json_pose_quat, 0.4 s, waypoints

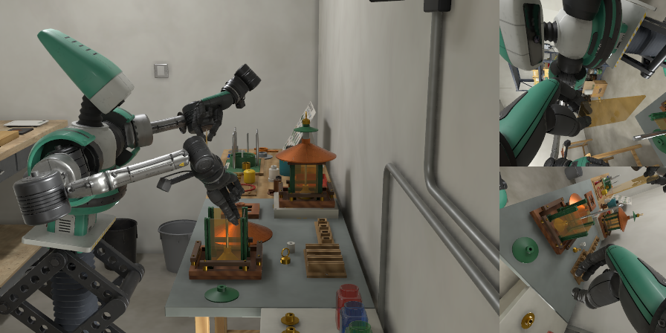R 471 -297 241, 46 6 -89, -14 99 0, 19, tips 15 30 125, 23 64 126, 6 64 125, -10 40 66, -21 40 60. L 381 -10 382, -3 -65 -76, 100 4 -7, 0, tips 15 -40 125, 24 -54 125, 7 -54 126, -10 -42 58, -22 -42 52. Base. Camera 573 -1692 700, -4 97 -23, 100 4 -1
{"right": {"position": [0.471, -0.297, 0.241], "rotation": [0.239, -0.068, 0.968, 0.015], "gripper": 0.019, "thumb": [0.015, 0.030, 0.125], "index": [0.023, 0.064, 0.126], "middle": [0.006, 0.064, 0.125], "ring": [-0.010, 0.040, 0.066], "little": [-0.021, 0.040, 0.060]}, "left": {"position": [0.381, -0.010, 0.382], "rotation": [0.225, 0.643, 0.684, -0.261], "gripper": 0.000, "thumb": [0.015, -0.040, 0.125], "index": [0.024, -0.054, 0.125], "middle": [0.007, -0.054, 0.126], "ring": [-0.010, -0.042, 0.058], "little": [-0.022, -0.042, 0.052]}, "base": [0.000, 0.000, 0.000]}

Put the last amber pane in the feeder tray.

{"right": {"little": [-0.021, 0.039, 0.060]}, "left": {"position": [0.380, -0.010, 0.287], "rotation": [0.221, 0.653, 0.675, -0.264], "thumb": [0.014, -0.048, 0.122], "index": [0.023, -0.050, 0.124], "middle": [0.006, -0.049, 0.124], "ring": [-0.011, -0.042, 0.057], "little": [-0.021, -0.041, 0.053]}}
